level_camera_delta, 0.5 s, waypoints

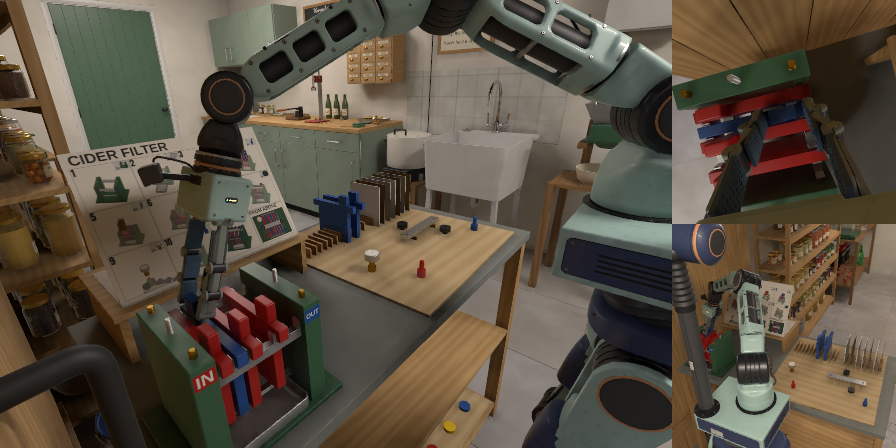R -214 288 448, -24 94 -24, -72 -1 70, 48. Base. Camera 486, -2 38 93, 100 4 0

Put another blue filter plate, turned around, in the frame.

R503466509500506500500
